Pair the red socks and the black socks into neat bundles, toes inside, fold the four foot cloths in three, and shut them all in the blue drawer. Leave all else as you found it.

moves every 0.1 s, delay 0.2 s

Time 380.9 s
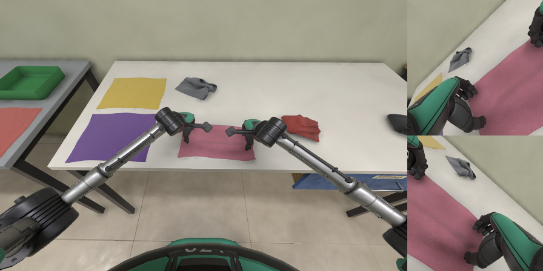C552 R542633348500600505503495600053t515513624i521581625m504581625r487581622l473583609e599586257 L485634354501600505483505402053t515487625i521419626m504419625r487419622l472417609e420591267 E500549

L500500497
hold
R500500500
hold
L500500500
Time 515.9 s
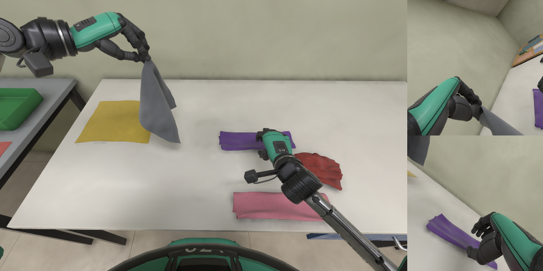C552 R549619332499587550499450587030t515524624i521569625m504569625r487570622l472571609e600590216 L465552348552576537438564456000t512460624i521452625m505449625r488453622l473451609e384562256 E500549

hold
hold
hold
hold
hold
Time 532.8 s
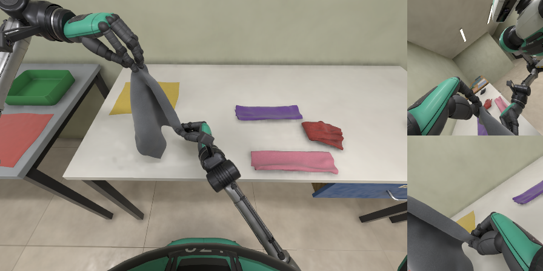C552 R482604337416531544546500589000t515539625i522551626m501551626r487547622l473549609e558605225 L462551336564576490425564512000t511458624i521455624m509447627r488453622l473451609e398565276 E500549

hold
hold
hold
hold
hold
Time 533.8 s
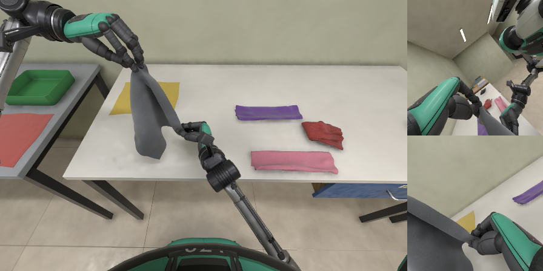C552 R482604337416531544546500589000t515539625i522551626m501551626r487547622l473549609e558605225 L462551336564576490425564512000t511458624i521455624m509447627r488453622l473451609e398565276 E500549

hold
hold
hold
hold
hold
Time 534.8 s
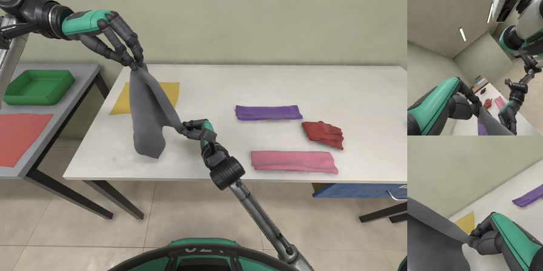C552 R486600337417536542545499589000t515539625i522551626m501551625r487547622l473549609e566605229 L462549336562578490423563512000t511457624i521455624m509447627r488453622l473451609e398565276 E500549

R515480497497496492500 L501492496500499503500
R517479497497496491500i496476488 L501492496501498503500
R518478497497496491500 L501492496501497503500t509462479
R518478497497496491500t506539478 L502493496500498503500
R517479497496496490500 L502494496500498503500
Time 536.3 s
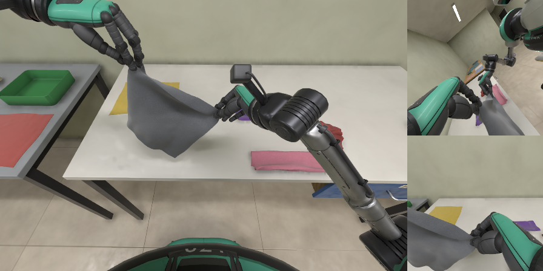C552 R511578330443580519523493597000t514544624i522552626m502548624r487547622l473549609e592591257 L465547329545589498411545503000t511457624i521455624m509446628r488453622l473451609e391560272 E500549

R510494495499496488500 L503514494500497505500
R509496496499496488500 L503513494500497505500
R507497496498496489500 L503513495500498505500
R506497496499497490500 L503512495500498505500
R506497496499497491500 L502511496500498504500
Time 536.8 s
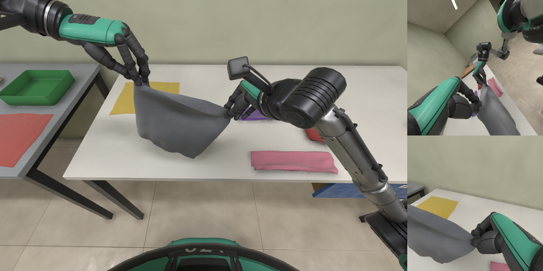C552 R517576327459590514515492599000t513544624i522552626m502549624r487547622l473549609e594586264 L466554326536593500407536498000t510455623i521455624m508445628r488453622l473451609e389560268 E500549

R505498496500498493500 L502511496500498504500
R505499497500498494500 L502511496500498504500
R505499497500498494500 L502510497500498504500
R505499497499498494500 L502510497500498503500
R504499497500498494500 L502511497500499503500
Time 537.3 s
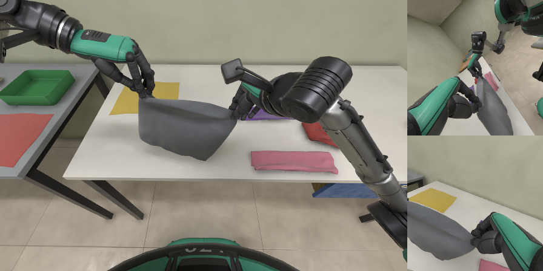C552 R520575325472595512509490599000t513544624i522552626m502549624r487547622l473549609e595583267 L467561324528596501404528495000t509454623i521456624m508444628r488453622l473451609e388560266 E500549

R504498497500498494500 L501511497500499503500
R503498497500498495500 L501510497500499503500
R503499497500499495500 L501510497499498504500
R503499498500499495500 L502510497499498504500
R502499498500498495500 L502509498500499503500
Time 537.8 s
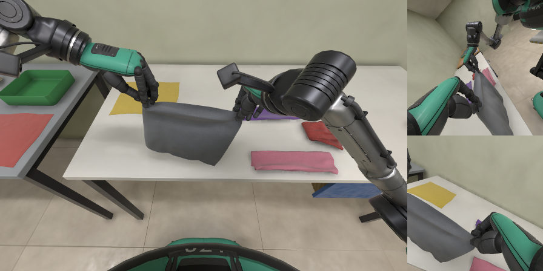C552 R522575324480597511506490599000t513545624i522552626m502549624r487547622l473549609e595581269 L468566323523597501403523492000t509454623i521456624m508444628r488453622l473451609e387560264 E500549

R502500498499498495500 L501509498500499503500
R501500498500499496500 L500509498500499503500
R501499498500499496500 L501508499500499503500
R501499499500499496500 L501507499500499502500e498497499
R501499499500499496500 L501507499500499502500
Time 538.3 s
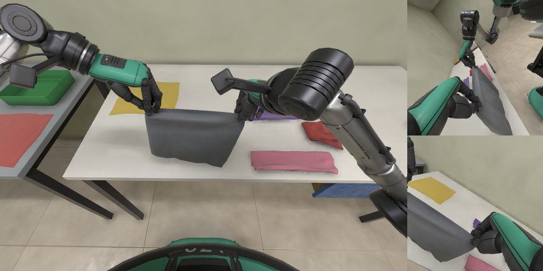C552 R523575323488599511502489599000t513545624i522552626m502549624r487547622l473549609e595580271 L468572322518598501402518491000t509454623i521456624m508444628r488453622l473451609e387561264 E500549

R501500499500499497500 L500507499500499502500
R501500499500499497500 L500506499500499502500
R500500499500499497500 L500505499500499502500
R500499500500499498500 L500504499500499502500
hold
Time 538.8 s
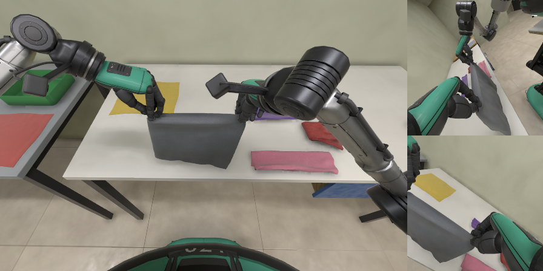C552 R523575322494599511500489599000t513545624i522552626m502549624r487547622l473549609e594578273 L469575321514599502402514489000t509454623i521456624m508444628r488453622l473451609e386560263 E500549

R501500500500500499500 L499501500
hold
hold
hold
hold
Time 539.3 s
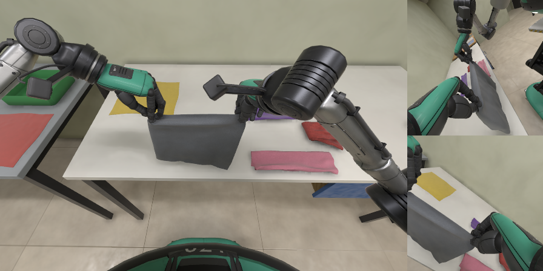C552 R523575322495599511499489599000t513545624i522552626m502549624r487547622l473549609e594578274 L468576321514599502402514489000t509454623i521456624m508444628r488453622l473451609e386560263 E500549

hold
hold
L499499500503499500500
L499500499507498500500
R501500500 L499500498510498499500
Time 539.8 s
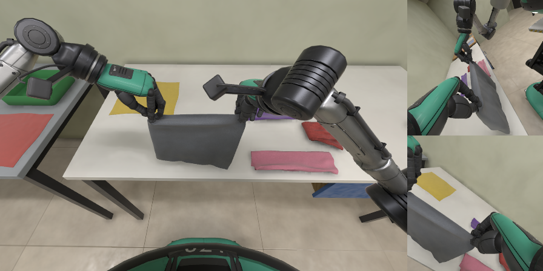C552 R523575322495599511499489599000t513545624i522552626m502549624r487547622l473549609e594578274 L468576321514599504402514488000t509454623i521456624m508444628r488453622l473451609e386560262 E500549

L499500498512498499500
R501501500 L499501498514498499500
L499501498516497499500
R501501500 L499502498517497499500
R501501500 L499502498517497499500
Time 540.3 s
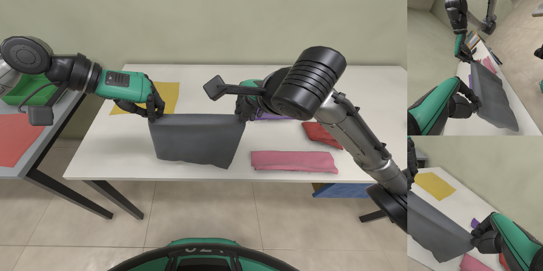C552 R524575322495599511499489599000t513545624i522552626m502549624r487547622l473549609e594578273 L469576321515596525402518488000t509453623i521456624m508443628r488453622l473451609e380557253 E500549

R501501501 L498502499518496499500
R501501501 L498502499518496499500
R501501500 L499502498517497500500
R501501500 L499501499516498500500
L499501500513498499500
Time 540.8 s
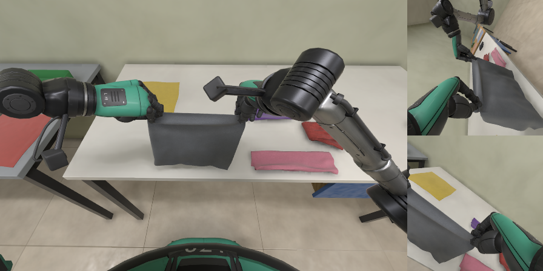C552 R524576323495599511499489599000t513545624i522552626m502549624r487547622l473549609e595578273 L468577321514582556403523489000t510453623i521456624m508443629r488453622l473451609e374546241 E500549

R501501501
hold
L499500501
hold
hold
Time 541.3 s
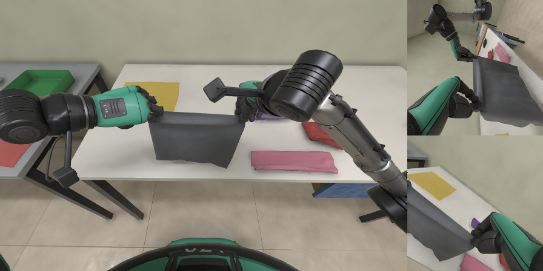C552 R524576323495599511499489599000t513545624i522552626m502549624r487547622l473549609e595579273 L469577321514577563404525490000t510453623i521455624m508443629r488453622l473451609e373539238 E500549

hold
hold
hold
hold
hold
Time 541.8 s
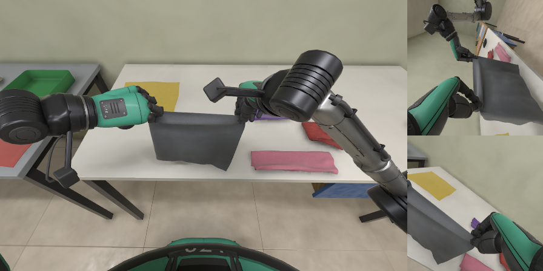C552 R524576323495599511499489599000t513545624i522552626m502549624r487547622l473549609e595579273 L469577321514577563404525490000t510453623i521455624m508443629r488453622l473451609e373539238 E500549

hold
hold
hold
hold
hold
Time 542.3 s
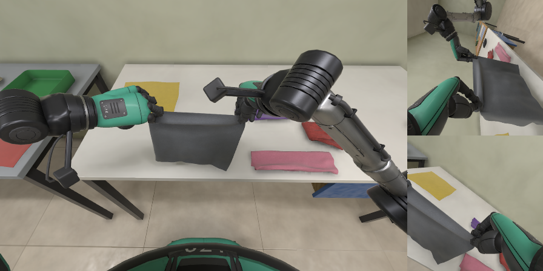C552 R524576323495599511499489599000t513545624i522552626m502549624r487547622l473549609e595579273 L469577321514577563404525490000t510453623i521455624m508443629r488453622l473451609e373539238 E500549

hold
hold
hold
hold
hold
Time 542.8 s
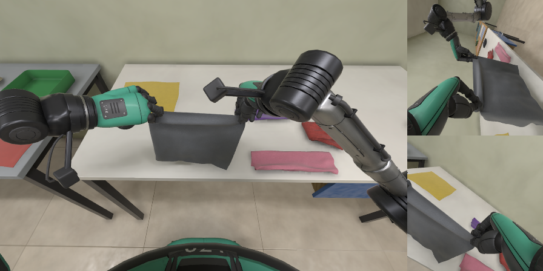C552 R524576323495599511499489599000t513545624i522552626m502549624r487547622l473549609e595579273 L469577321514577563404525490000t510453623i521455624m508443629r488453622l473451609e373539238 E500549

hold
hold
hold
hold
hold
hold
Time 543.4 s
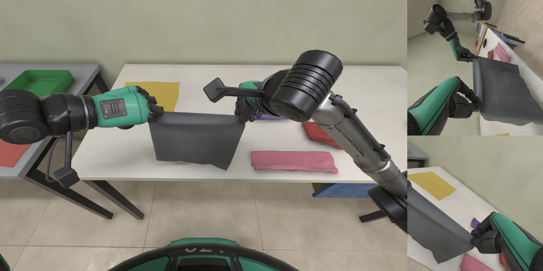C552 R524576323495599511499489599000t513545624i522552626m502549624r487547622l473549609e595579273 L469577321514577563404525490000t510453623i521455624m508443629r488453622l473451609e373539238 E500549

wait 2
R497500499 L495499501
R492499499 L491499501499500500500
R489499499 L487500500498500501500
R488500499 L486500500498500501500
R488500499e491499508 L486500500498500500500
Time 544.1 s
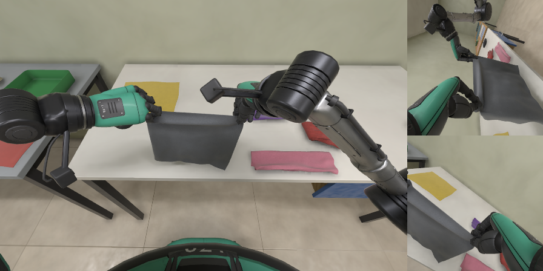C552 R521576323495599511499489599000t513545624i522552626m502549624r487547622l473549609e592579275 L466577321514577562404525490000t510453623i521456624m508443629r488453622l473451609e372532237 E500549

R488500500e491498509 L486499500497500500500
R488499500 L485499501497500500500
R487500499 L485499501497500500500
R488500499 L486499501497499500500
R489500500 L487499501496499500500
